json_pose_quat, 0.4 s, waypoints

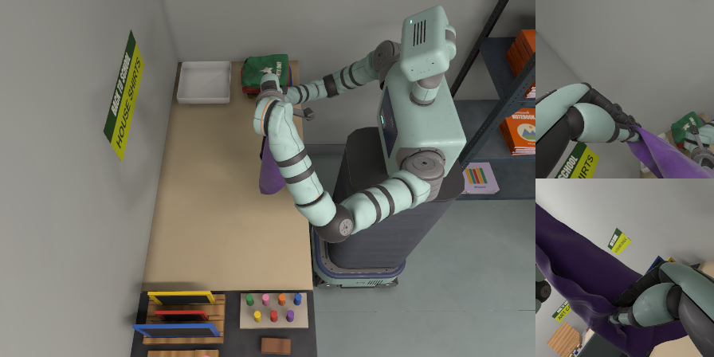R 411 9 1133, -53 84 13, 85 53 -1, 0, tips 12 33 106, 19 41 105, 4 40 106. L 440 80 1414, -6 -49 -87, -21 86 -47, 0, tips 13 -36 105, 20 -42 105, 6 -39 106. Base. Camera 451 760 2129, 1 -52 -86, -100 1 -1
{"right": {"position": [0.411, 0.009, 1.133], "rotation": [0.659, -0.321, -0.576, -0.361], "gripper": 0.000, "thumb": [0.012, 0.033, 0.106], "index": [0.019, 0.041, 0.105], "middle": [0.004, 0.040, 0.106]}, "left": {"position": [0.440, 0.080, 1.414], "rotation": [0.056, 0.092, -0.962, 0.249], "gripper": 0.000, "thumb": [0.013, -0.036, 0.105], "index": [0.020, -0.042, 0.105], "middle": [0.006, -0.039, 0.106]}, "base": [0.000, 0.000, 0.000]}

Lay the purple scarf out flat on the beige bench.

{"right": {"position": [0.413, -0.016, 1.151], "rotation": [0.607, -0.375, -0.586, -0.385], "thumb": [0.015, 0.058, 0.095], "index": [0.015, 0.026, 0.098], "middle": [0.004, 0.031, 0.101]}, "left": {"position": [0.440, 0.079, 1.414], "thumb": [0.015, -0.061, 0.095], "index": [0.015, -0.025, 0.098], "middle": [0.004, -0.031, 0.101]}}
